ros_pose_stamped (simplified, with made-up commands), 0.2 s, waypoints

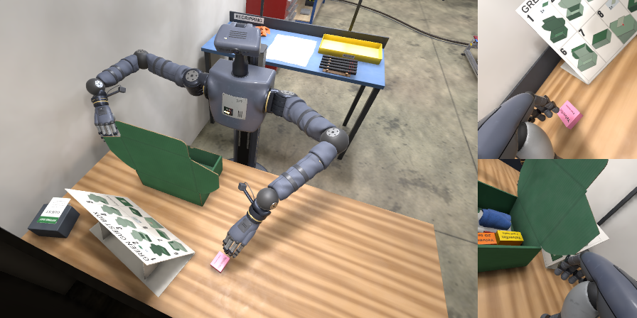R 431 -458 191, 15 14 -98, 72 66 21, 64, tips 15 8 124, 21 86 125, 4 86 125, -13 87 122, -28 89 109. L 652 221 101, 4 -3 -100, -88 47 -5, 80, tips 15 1 125, 21 -94 126, 4 -94 125, -12 -95 122, -28 -95 107. Base. Camera 970 329 962, -61 -21 -76, -35 93 2
right_pose: {position: {x: 0.4314, y: -0.4579, z: 0.1913}, orientation: {x: 0.398, y: 0.911, z: 0.095, w: 0.040}}
right_gripper: {position: 0.0638}
right_thumb: {thumb_x: 0.0147, thumb_y: 0.0076, thumb_z: 0.1243}
right_index: {index_x: 0.0212, index_y: 0.0863, index_z: 0.1252}
right_middle: {middle_x: 0.0042, middle_y: 0.0864, middle_z: 0.1252}
right_ring: {ring_x: -0.0126, ring_y: 0.0868, ring_z: 0.1219}
right_little: {little_x: -0.0276, little_y: 0.0886, little_z: 0.1091}
left_pose: {position: {x: 0.6516, y: 0.2209, z: 0.1014}, orientation: {x: -0.513, y: 0.858, z: -0.024, w: 0.011}}
left_gripper: {position: 0.0803}
left_thumb: {thumb_x: 0.0147, thumb_y: 0.0009, thumb_z: 0.1246}
left_index: {index_x: 0.0213, index_y: -0.0942, index_z: 0.1256}
left_middle: {middle_x: 0.0039, middle_y: -0.0944, middle_z: 0.1251}
left_ring: {ring_x: -0.0123, ring_y: -0.0946, ring_z: 0.1218}
left_little: {little_x: -0.0277, little_y: -0.0947, little_z: 0.1072}
base: {forward: 0.0000, left: 0.0000, turn_left: 0.000}

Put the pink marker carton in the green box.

right_pose: {position: {x: 0.4314, y: -0.4577, z: 0.1915}, orientation: {x: 0.398, y: 0.911, z: 0.096, w: 0.040}}
right_thumb: {thumb_x: 0.0146, thumb_y: 0.0077, thumb_z: 0.1243}
right_index: {index_x: 0.0211, index_y: 0.0866, index_z: 0.1252}
right_middle: {middle_x: 0.0043, middle_y: 0.0866, middle_z: 0.1252}
right_ring: {ring_x: -0.0126, ring_y: 0.0872, ring_z: 0.1219}
left_pose: {position: {x: 0.6907, y: 0.1990, z: 0.0833}, orientation: {x: -0.564, y: 0.825, z: -0.014, w: 0.012}}
left_thumb: {thumb_x: 0.0148, thumb_y: 0.0009, thumb_z: 0.1246}
left_index: {index_x: 0.0213, index_y: -0.0944, index_z: 0.1256}
left_middle: {middle_x: 0.0039, middle_y: -0.0940, middle_z: 0.1250}
left_ring: {ring_x: -0.0123, ring_y: -0.0948, ring_z: 0.1218}
left_little: {little_x: -0.0279, little_y: -0.0963, little_z: 0.1069}
base: {forward: 0.0002, left: 0.0000, turn_left: 0.000}
